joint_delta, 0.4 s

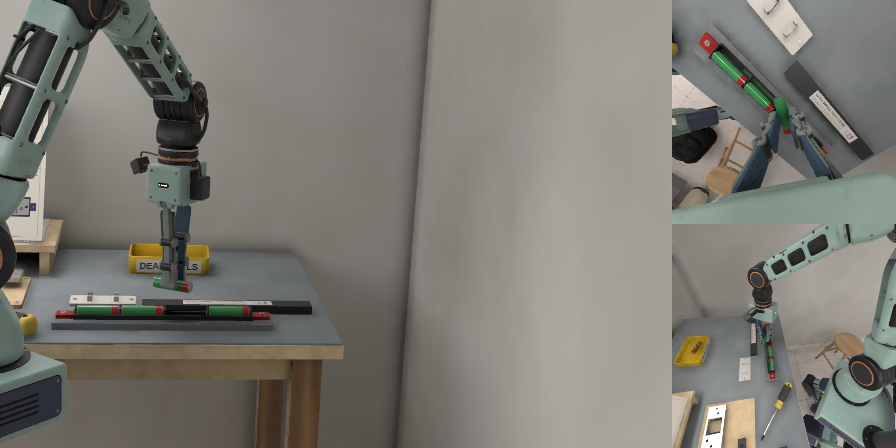R joints 36 18 46 113 -15 56 -88, 446 24 81, -1 0 -100, 97 26 -1, 17. Torso joints 222. Base. Camera -875 -1145 566, 82 53 -22, 56 -83 6

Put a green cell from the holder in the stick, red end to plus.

R567522540507468492216483 B500500500
